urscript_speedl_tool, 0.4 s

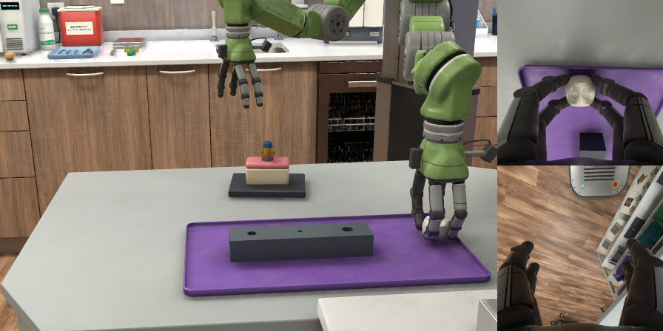R -28 341 1611, 0 100 0, 46 0 -89, 126, tips 18 -74 147, 18 74 147, -18 74 147, -18 -74 147. L 298 423 964, 0 100 0, 7 0 -100, 28, tips 19 22 146, 18 -22 145, -18 -19 145, -18 20 145. Base. Camera 449, 0 31 95, 100 1 0

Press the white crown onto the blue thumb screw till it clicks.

speedl(in_tool([0.000, 0.000, 0.000, 0.00, 0.00, 0.00]), a=5) # right
rq_move(0) # right
set_thumb([0.000, 0.000, 0.000]) # right
set_index([0.000, 0.000, 0.000]) # right
set_middle([0.000, 0.000, 0.000]) # right
set_ring([0.000, 0.000, 0.000]) # right
speedl(in_tool([-0.004, -0.004, -0.066, 0.00, 0.00, 0.00]), a=5) # left
rq_move(229) # left
set_thumb([0.001, 0.008, 0.004]) # left
set_index([0.000, -0.011, 0.005]) # left
set_middle([0.000, -0.013, 0.005]) # left
set_ring([0.000, 0.011, 0.005]) # left
set_base([0.000, 0.000, 0.000])
